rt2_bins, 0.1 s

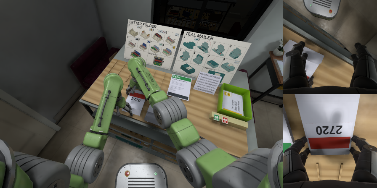R 577 26 32, -3 1 -100, 31 95 0, 115, tips 19 -67 147, 18 64 146, -18 65 146, -18 -66 146. L 421 135 60, -9 5 -99, -21 97 7, 126, tips 18 74 147, 18 -74 147, -18 -74 147, -18 74 147. Base. Head 0 55. Camera 106 1 711, 57 0 -82, 0 -100 0

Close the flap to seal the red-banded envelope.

0 128 128 128 127 127 128 52 128 128 128 128 128 128 128 128 128 128 128 128 130 127 125 129 129 128 0 128 128 128 128 128 128 128 128 128 128 128 128 128 128 128 128 128
